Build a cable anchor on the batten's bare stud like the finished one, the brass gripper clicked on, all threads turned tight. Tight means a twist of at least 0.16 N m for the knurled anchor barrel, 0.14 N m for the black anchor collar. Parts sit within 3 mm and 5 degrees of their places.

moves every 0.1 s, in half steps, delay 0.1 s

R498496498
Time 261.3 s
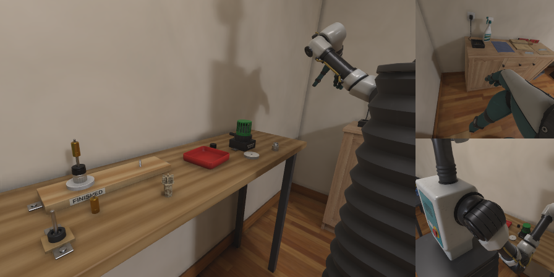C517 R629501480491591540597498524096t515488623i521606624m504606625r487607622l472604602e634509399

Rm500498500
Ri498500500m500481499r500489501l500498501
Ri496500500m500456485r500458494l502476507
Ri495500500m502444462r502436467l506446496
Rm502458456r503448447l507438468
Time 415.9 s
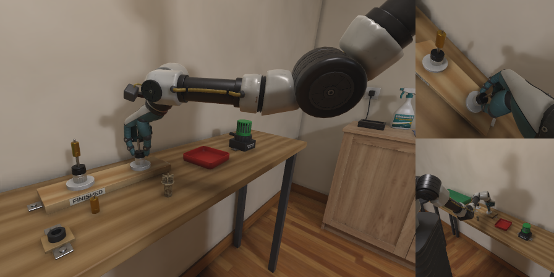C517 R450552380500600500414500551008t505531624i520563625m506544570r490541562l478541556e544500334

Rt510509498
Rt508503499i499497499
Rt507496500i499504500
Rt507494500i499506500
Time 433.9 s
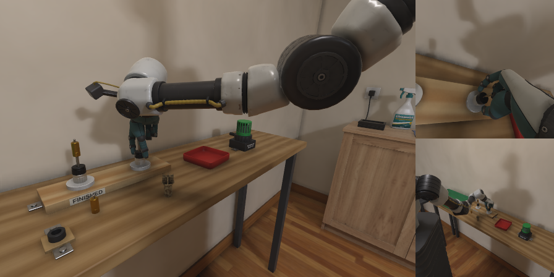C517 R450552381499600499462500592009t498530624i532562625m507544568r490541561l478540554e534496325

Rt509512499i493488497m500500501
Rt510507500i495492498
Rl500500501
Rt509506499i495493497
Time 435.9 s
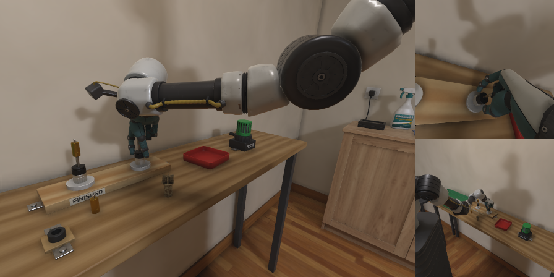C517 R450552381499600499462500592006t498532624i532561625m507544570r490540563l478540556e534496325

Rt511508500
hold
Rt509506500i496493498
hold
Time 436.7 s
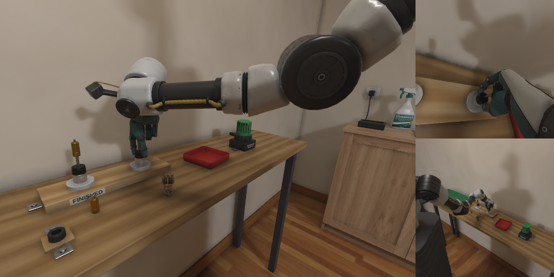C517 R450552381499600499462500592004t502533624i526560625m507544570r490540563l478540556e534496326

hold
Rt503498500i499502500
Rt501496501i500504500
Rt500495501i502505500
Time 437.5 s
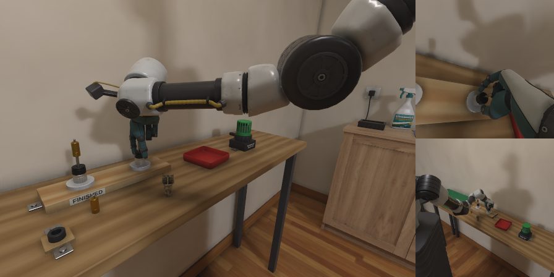C517 R450552381499600499462500592012t501528624i529565625m507544570r490540563l478540556e534496326

Rt497505500i502496500
Rt503507500i499493499
Rt507510499i494490498
Rt510511499i493489497
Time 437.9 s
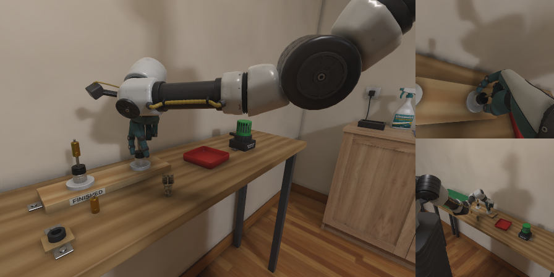C517 R450552381499600499462500592003t499534624i531559625m507544570r490540563l478540556e534496326

Rt510506500i495493498
hold
hold
Ri496493497
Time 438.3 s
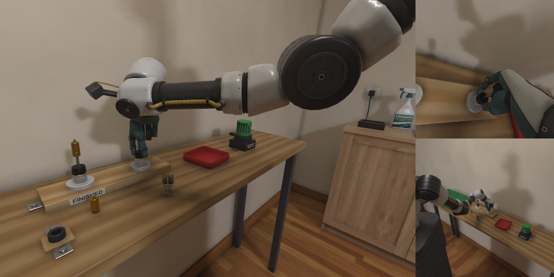C517 R450552381499600499462500592003t502534624i528559625m507544570r490540563l478540556e534496326

Rt509506499
hold
hold
Ri496493498
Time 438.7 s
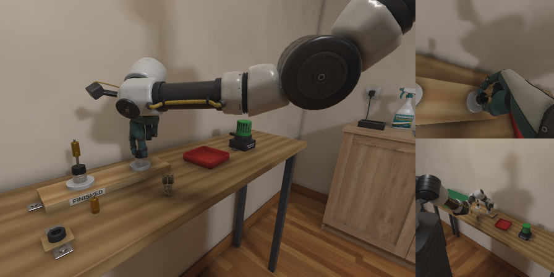C517 R450552381499600499462500592003t502533624i527559625m507544570r490540563l478540556e534496326

hold
Rt506507499i497493498
Rt501501500i500499499
Rt498496500i504504500
Rt499495500i503505500
Rt503494500i498506500
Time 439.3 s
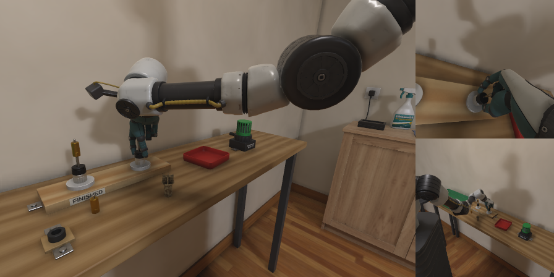C517 R450552381499600499462500592008t501530624i529563625m507544570r490540563l478540556e534496326

Rt508493500i491506500
Rt513494500i488505500
Rt499500500i501500500
Rt500501500i499500500m500500502r500500501
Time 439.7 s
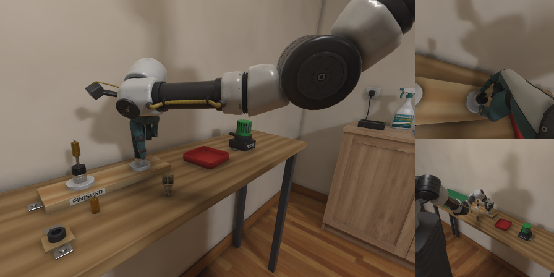C517 R450552381499600499462500592017t510524624i520569625m507544570r490540563l478540556e534496326

Rt505499500i496501500m500499505r500500502l501499503
Ri493502500
Rr500500502l501499503
R502494496t502498500i498502500
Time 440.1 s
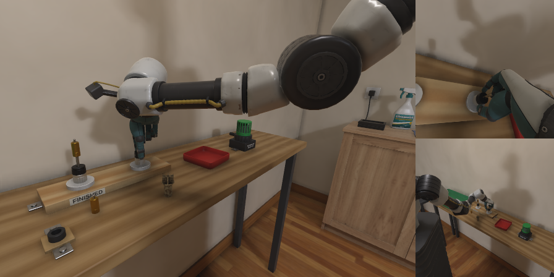C517 R450552381499600499462500592018t515523624i517570625m507543574r490540565l479539559e534496326

R502486496l500500501
R502474496i499502500
R502458498500496500500
R500442494500490500500
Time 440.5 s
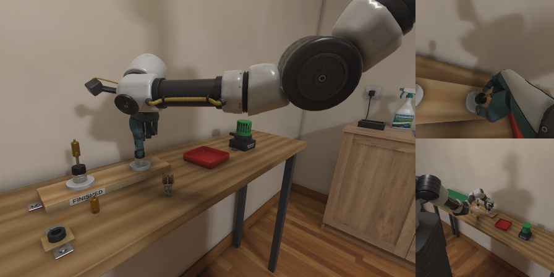C517 R450548380499600499461500592020t515522624i515572625m507543574r490540566l479539560e535497326

R499430484502480500500
R496426468502470500500
R492444447500464500500
R487464431500460500500
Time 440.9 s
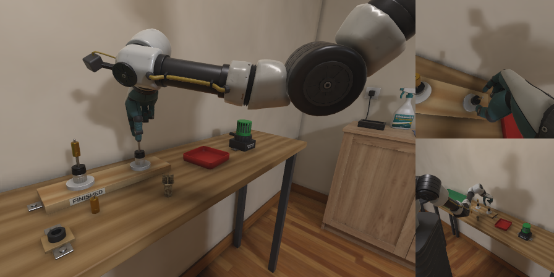C517 R449536375499600500445500584020t515522624i515572625m507543574r490540566l479539560e538499326

R487494425500460500500
R487510427500460500500
R489522429500460500500
R489524431500460500500
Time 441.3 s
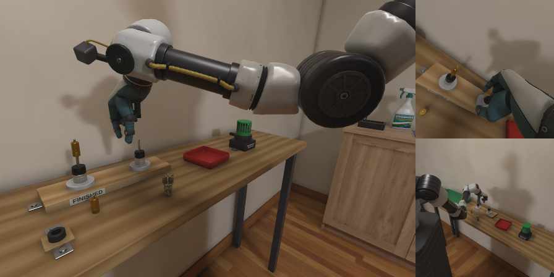C517 R446537361500600500425500566020t515522624i515572625m507543574r490540566l479539560e540503321

R489526431500460500500
R489528431500460500500
R487532429500462500500
R487534427500462500500
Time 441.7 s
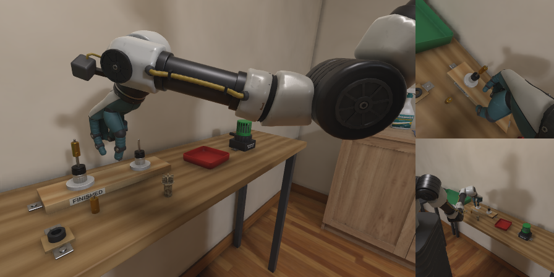C517 R443543347500600500410500543020t515522624i515572625m507543574r490540566l479539560e542505315

R488534435502468500500
R492532445500474500500
R495528462500482500500
R498522478500488500500
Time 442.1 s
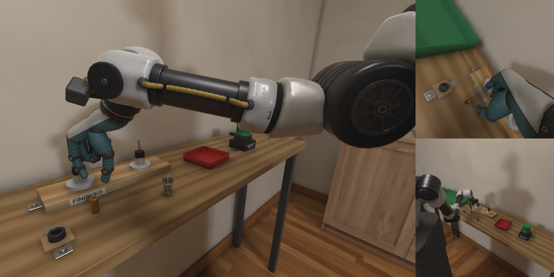C517 R441550337500600501403500526020t515522624i515572625m507543574r490540566l479539560e541506310

R501512490
hold
hold
R502496498500500502500
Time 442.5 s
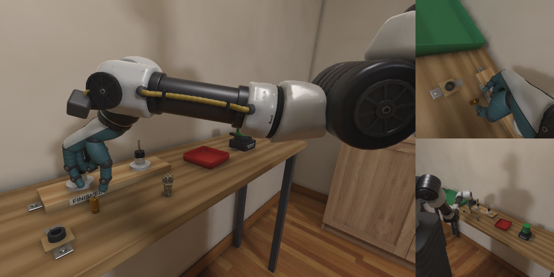C517 R441552336500600501403500523020t515522624i515572625m507543574r490540566l479539560e541506310

hold
R502496498
R500504498
R502520498
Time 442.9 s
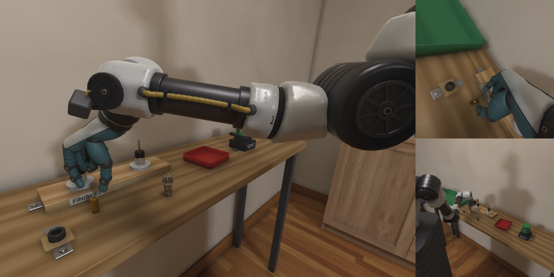C517 R441553336499600501403499523020t515522624i515572625m507543574r490540566l479539560e542506310

R502532498
R502532498
R502526498
R502518498
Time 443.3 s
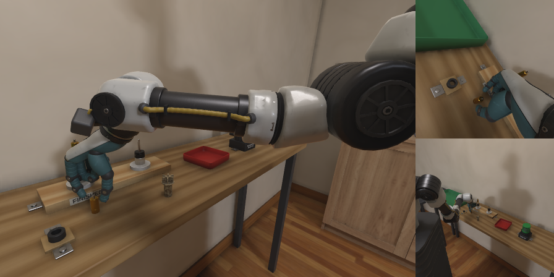C517 R441559336500600500403500523020t515522624i515572625m507543574r490540566l479539560e542506310

R502510498
hold
R500498498
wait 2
Rt500504500i500495500
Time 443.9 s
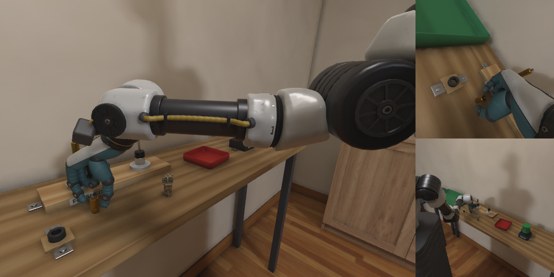C517 R441561336500600500403499523020t515522624i515572625m507543574r490540566l479539560e541506309

hold
Rt500504500i500495500
Rt500503500i500495500
R504496500t500503500i500495500
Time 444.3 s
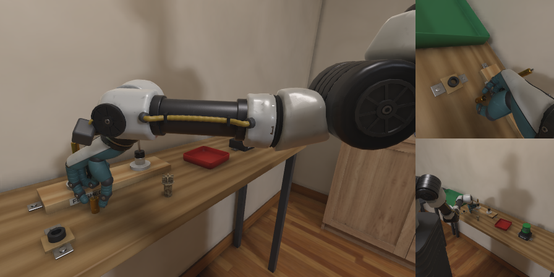C517 R441561336500600500403499523013t515527624i515566626m507543574r490540566l479539560e541506309

Rt500503500i500495500
Rt500503500i500495500
Rt500503500i500495500
Rt500504500i501495500
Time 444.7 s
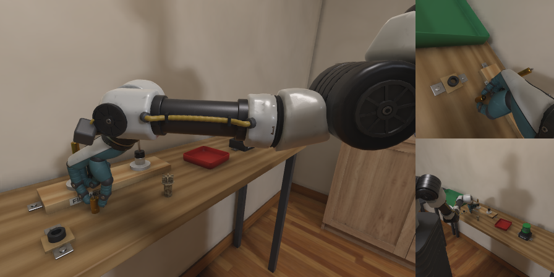C517 R441561336500600500403499523007t515530624i516560626m507543574r490540566l479539560e542506310

Rt500498500i501494500
Rt499500500i500498499
Rt500505499i500494498m500500499l500500499
Rt501512497i501493497m500500497r500500497l500500497
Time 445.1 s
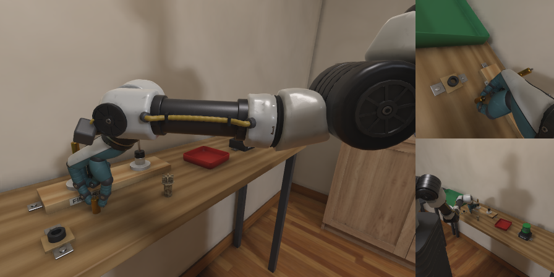C517 R441561336500600500403499523005t515530624i516557625m507543574r490540566l479539559e542506310

Rt502513497i502491497
Rm500500497r500500497
Ri502489496m500500497r500500497l501501498
Rm500500497l501501498
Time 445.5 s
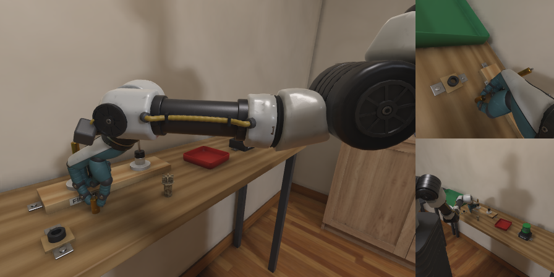C517 R441561336500600500403499523003t515532624i517557625m507543571r491540562l479539556e542506310

Rm500500497r500500497l501501498
R500498496m500500497r500500497l500500498
hold
Rm500500497r499501497l500500498
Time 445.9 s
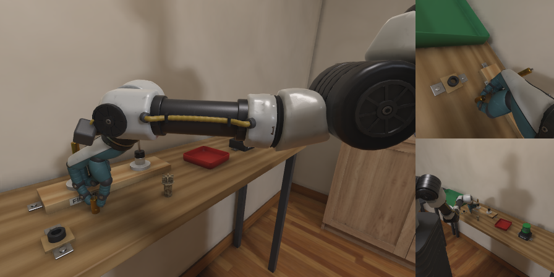C517 R441561336499600501403499523003t515532624i517557625m507543566r490540558l479540553e541506310

hold
Rm500500497l500501498
hold
R502492500t502511497m500501498r500502499l500501499
R502482500
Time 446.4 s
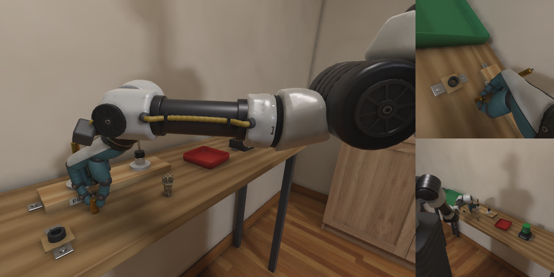C517 R441561336500600500403500523003t515532624i517557625m507544564r490541557l478541551e541506310

R504466504
R505452510
R508442527
R509436547500502500500
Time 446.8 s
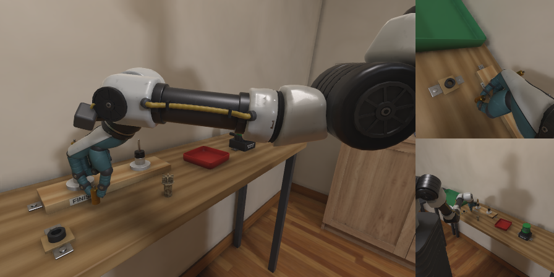C517 R442554338499600501403499523004t516532624i517557625m507545563r490542556l478542551e542506312

R513434567
R516434585500504500500
R520440596
R521442602500504500500
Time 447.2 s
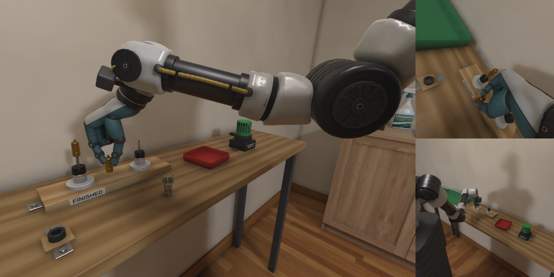C517 R444542354499600501403499525004t516532624i517557625m507545563r490542556l478542551e543504324

R519446598
R518448591500502500500
R517458579500502500500
R515468569
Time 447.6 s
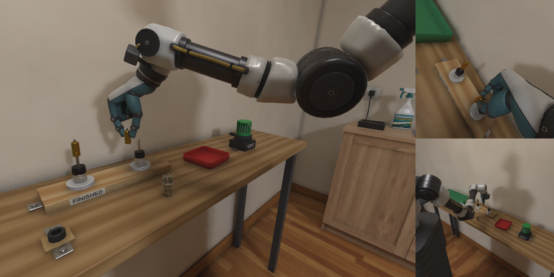C517 R448533373500600500404500527004t516532624i517557625m507545563r490542556l478542551e545498338

R513484551
R510496535
R507502519500502500500
hold
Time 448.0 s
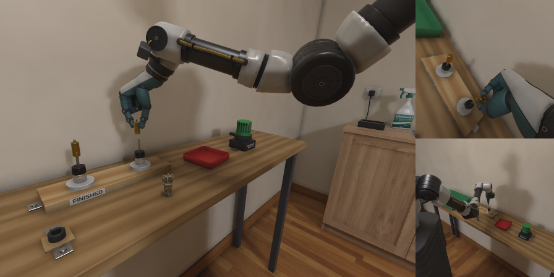C517 R449532381500600500404500527004t516532624i517557625m507545563r490542556l478542551e545496343

hold
R502496498502500500500
hold
hold
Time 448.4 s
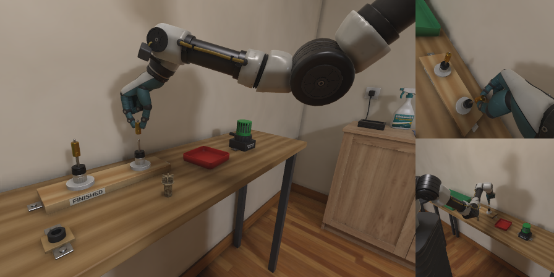C517 R449532381500600501404500528004t516532624i517557625m507545563r490542556l478542551e545496343

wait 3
R500494496
hold
hold
R502500498
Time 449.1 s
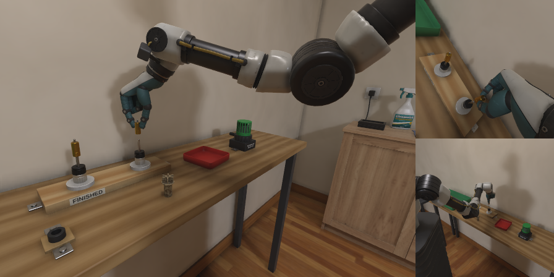C517 R449532381500600501404500528004t516532624i517557625m507545563r490542556l478542551e545496342

R502506496
R502508496
R502508496t502512497i501490497m500501500r500501499
R502506498
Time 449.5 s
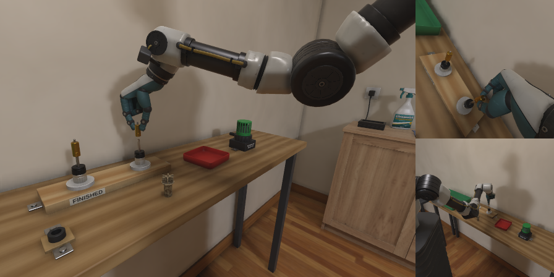C517 R449534381500600501404500528004t516532624i516557625m507545563r490542556l478542551e545496342

R502508498
R502506498
hold
R502500498
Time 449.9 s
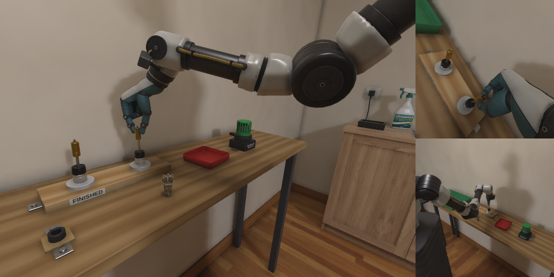C517 R449536381500600501404500528004t516533624i516558626m507545563r490543556l478542551e545496341

R502500498
R502502498
R502502498
R502502496
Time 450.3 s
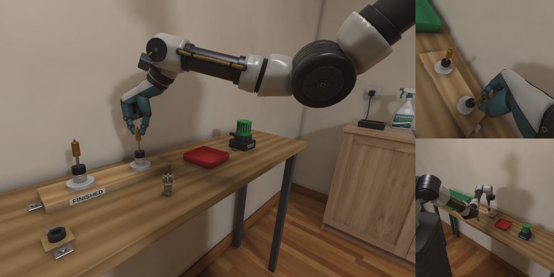C517 R449537381500600501404500528004t516533624i516558626m507545563r490543556l478542551e545496341

R502502496
R502500498
hold
hold
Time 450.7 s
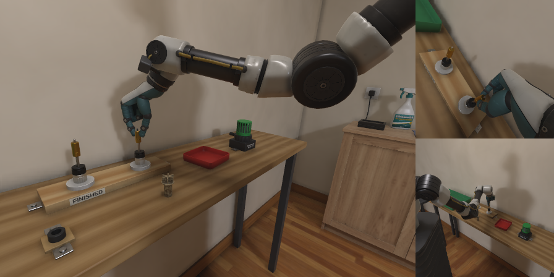C517 R449538381500600501404500528004t516533624i516558626m507545563r490543556l478542551e545497341

hold
Rt501513495i503485494r500500501
Rt502522491i505476489m500499501l500500501
Rt503528488i506470485
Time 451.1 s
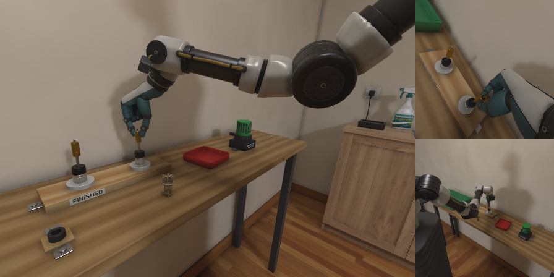C517 R449538381500600501404500528003t516533624i516557625m507545563r490543556l478542552e545497341

Rt503529487
Rt503529487m500500499l500500499
Rr499500499
Ri506470485
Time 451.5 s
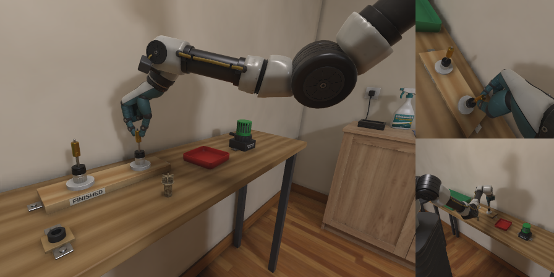C517 R449538381500600501404500528002t516534624i516557626m507545563r490543556l478542551e545497341

R502500496
R502504496
R502510498
R502514498
R502518498
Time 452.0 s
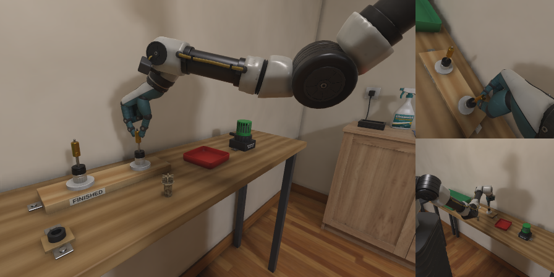C517 R449538381499600501404499528002t516534624i516557626m507545563r489543556l478542551e545497341

R502520496
R502524496
R504524496
R504526496
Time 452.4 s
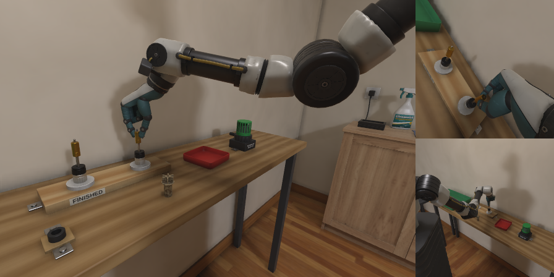C517 R449539381499600501404498528002t516534623i516557626m507545563r489543556l478542551e545497341

hold
R504526496
hold
hold
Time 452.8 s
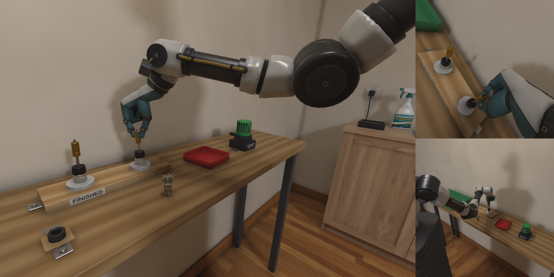C517 R449539381498600501404498528002t516534623i516557626m507545563r489543556l478542551e545497341

R504518496
R504510496
R504502496
R504496496
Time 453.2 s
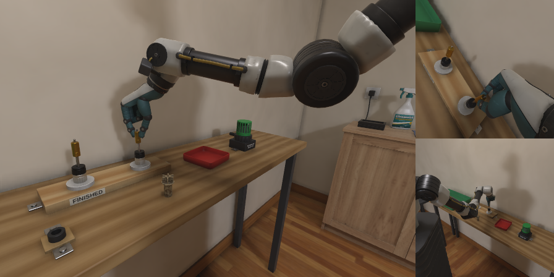C517 R449539381499600501404499528002t516534623i516557626m507545563r489543556l478542551e545497341

R504492496
R502490496
R502488496
R502488496
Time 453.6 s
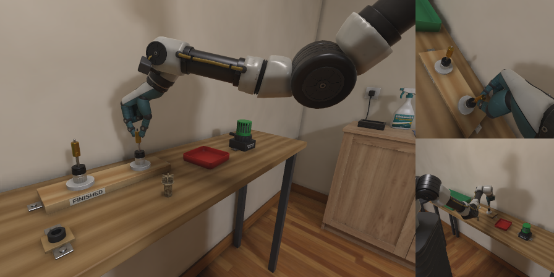C517 R449538381500600501404500528002t516534623i516557626m507545563r489543556l478542551e545497341

hold
hold
R502492498
R502490498
hold
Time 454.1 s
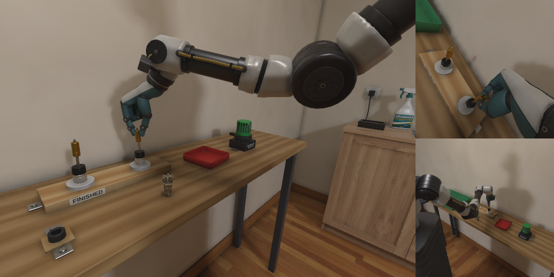C517 R449537381500600501404500528002t516534623i516557626m507545563r489543556l478542551e545497341

hold
R502496496t501515495i503484494
R502500496t500501500i500499500
R502502496t500498500i500502500
Rt500496500i499504500
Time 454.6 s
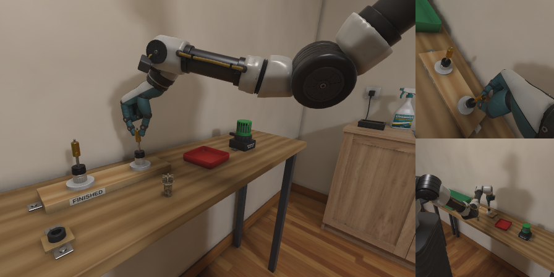C517 R449538381500600501404499528004t516532624i516558626m507545563r489543556l478542551e545497341

Rt500490500i499512499m500500502r500499502l500499501
R502496498t500484500i499518499m500497504r501497503l501497503
R502484498t499490500i499513499m499499507r500498506l501499504
R504470498i500506500m499500506r500499504l501499503
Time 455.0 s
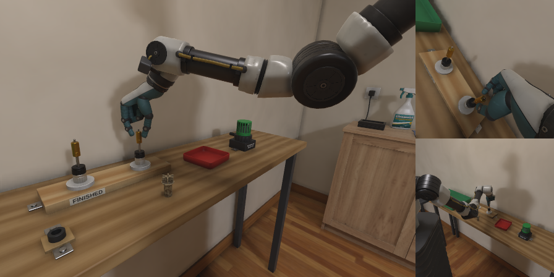C517 R449538381500600501404500528022t516521624i515572625m507543565r490541558l478540553e545497341

R506452494502500504500m500500506l500501504
R511442489506500506500i500499500m500500505r500501504l501499504
R523444480515500515500l501499504
R536454470522500524500m500501502
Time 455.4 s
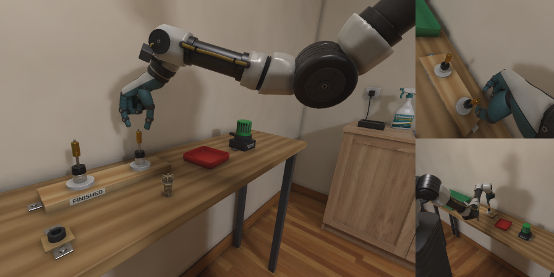C517 R450529380497600503404496528025t515519624i515575625m506543573r490541563l478539558e550498343

R545472461524500530500r500500502
R545482459524500530500
R545492459526500530500r500499501
R543496459526500530500
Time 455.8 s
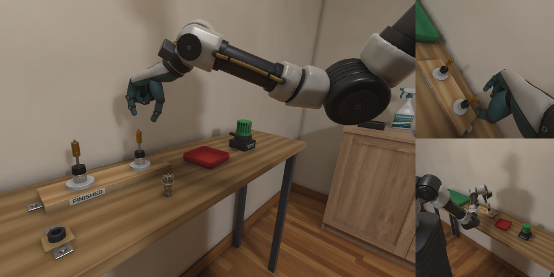C517 R458524374478595520407473526025t515519624i515574625m506544574r490541566l479539559e568507341

R545498459526500530500
R545498459524500528500
R541498463520498523500
R532498468515498517500
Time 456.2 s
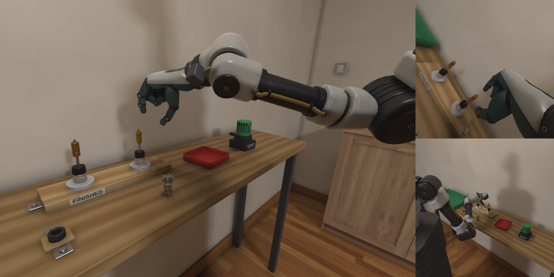C517 R466523366459584536415450518025t515519624i515574625m506544574r490540566l479539559e584512335

R517500479
R507500490
hold
hold
